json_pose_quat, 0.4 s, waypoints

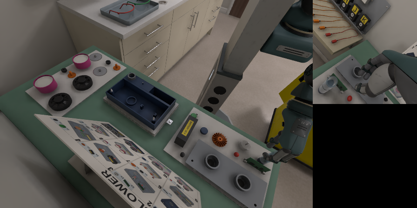R 37 -478 139, 0 0 -100, -8 -100 0, 19, tips 15 30 124, 24 63 126, 6 64 126. Base. Camera -251 -754 563, -17 55 -81, 92 38 6
{"arm": {"position": [0.037, -0.478, 0.139], "rotation": [0.002, -0.999, 0.040, 0.000], "gripper": 0.019, "thumb": [0.015, 0.030, 0.124], "index": [0.024, 0.063, 0.126], "middle": [0.006, 0.064, 0.126]}, "base": [0.000, 0.000, 0.000]}

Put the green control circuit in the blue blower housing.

{"arm": {"position": [0.037, -0.479, 0.138], "rotation": [0.002, -0.999, 0.039, -0.001], "thumb": [0.015, 0.029, 0.124], "index": [0.024, 0.063, 0.125]}, "base": [0.087, -0.007, -0.162]}
